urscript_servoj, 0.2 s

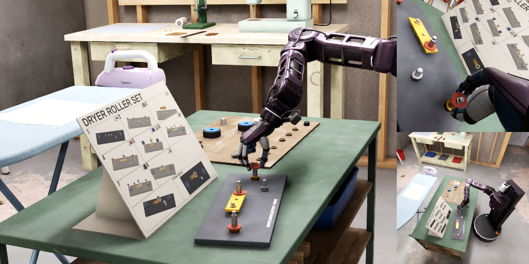R joints 102 53 -119 119 48 -58 83, 502 -172 56, 0 0 -100, 100 1 0, 22, tips 12 21 104, 21 56 106, 5 55 105, -8 34 51, -17 33 47. Torso joints 536. Base. Camera 984 1396 609, -20 -94 -27, -97 22 -5
servoj([1.7850, 0.9192, -2.0809, 2.0748, 0.8297, -1.0205, 1.4406])
rq_move(184)
set_thumb([0.012, 0.021, 0.104])
set_index([0.021, 0.056, 0.106])
set_middle([0.005, 0.055, 0.105])
set_ring([-0.008, 0.034, 0.051])
set_little([-0.017, 0.033, 0.047])
set_torso([0.536])
set_base([0.000, 0.000, 0.0000])

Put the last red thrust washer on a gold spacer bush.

servoj([1.7531, 0.9102, -2.0945, 2.0637, 0.7841, -1.0044, 1.4696])
rq_move(212)
set_thumb([0.014, 0.026, 0.104])
set_index([0.020, 0.052, 0.105])
set_middle([0.005, 0.054, 0.104])
set_ring([-0.009, 0.035, 0.050])
set_little([-0.017, 0.034, 0.046])
set_base([0.000, 0.000, 0.0001])
